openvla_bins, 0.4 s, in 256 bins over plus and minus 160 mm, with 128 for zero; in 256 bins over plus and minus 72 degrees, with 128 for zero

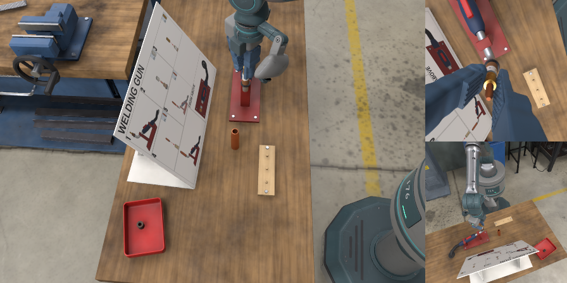R 89 -176 921, 6 49 87, 66 63 -40, 14. Base. Camera 928, -6 -49 -87

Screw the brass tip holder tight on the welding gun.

123 129 128 133 170 200 32 128 128 128
